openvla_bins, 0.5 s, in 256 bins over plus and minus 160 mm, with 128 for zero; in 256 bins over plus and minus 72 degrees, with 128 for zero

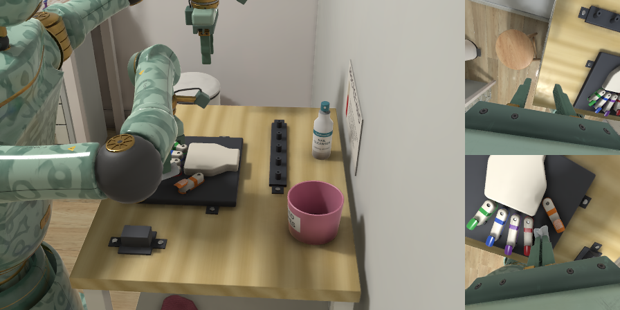R -134 20 1141, 1 82 57, 53 48 -70, 2. L -59 -240 1379, 3 82 57, -8 57 -82, 45. Base. Camera 725, -2 -82 -57

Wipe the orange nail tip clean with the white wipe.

154 144 122 128 108 114 3 128 128 128 128 128 128 105 128 128 128
